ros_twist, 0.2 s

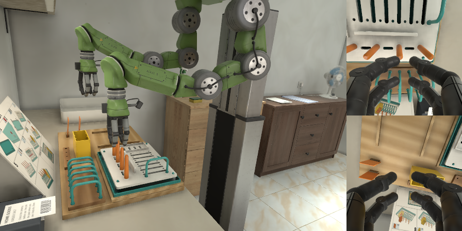R 521 -281 1051, 0 0 -100, -26 97 0, 21, tips 19 -18 147, 18 19 146, -18 18 147, -18 -19 146. L 474 86 952, -1 8 -100, -1 100 8, 13, tips 18 15 147, 18 -15 147, -18 -15 147, -18 15 147. Base. Camera 653 816 1274, -45 -85 -28, -89 45 7

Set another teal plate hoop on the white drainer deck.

right_twist: {linear: {x: -0.003, y: -0.001, z: 0.001}, angular: {x: 0.00, y: 0.00, z: 0.00}}
right_gripper: {position: 0.021}
right_thumb: {thumb_x: 0.000, thumb_y: 0.000, thumb_z: 0.000}
right_index: {index_x: 0.000, index_y: 0.000, index_z: 0.000}
right_middle: {middle_x: 0.000, middle_y: 0.000, middle_z: 0.000}
right_ring: {ring_x: 0.000, ring_y: 0.000, ring_z: 0.000}
left_twist: {linear: {x: 0.187, y: -0.111, z: -0.030}, angular: {x: 0.09, y: -0.02, z: 0.01}}
left_gripper: {position: 0.014}
left_thumb: {thumb_x: 0.000, thumb_y: 0.000, thumb_z: 0.000}
left_index: {index_x: 0.000, index_y: 0.000, index_z: 0.000}
left_middle: {middle_x: 0.000, middle_y: 0.000, middle_z: 0.000}
left_ring: {ring_x: 0.000, ring_y: 0.000, ring_z: 0.000}
cmd_vel: {linear: {x: 0.000, y: 0.000}, angular: {z: 0.00}}
